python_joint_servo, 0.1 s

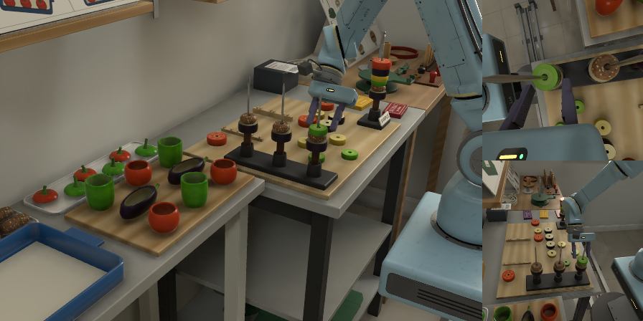R joints -5 23 -30 124 29 78 9, 435 -14 149, 1 61 -79, 100 -2 0, 46. Torso joints 465. Camera -20 1098 636, 45 -78 -45, -86 -51 2
arm.servo_j([-0.082, 0.400, -0.521, 2.171, 0.511, 1.360, 0.164])
arm.gripper.move(0.046)
torso.move(0.465)

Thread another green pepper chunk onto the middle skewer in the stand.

arm.servo_j([0.020, 0.498, -0.491, 2.076, 0.425, 1.441, 0.046])
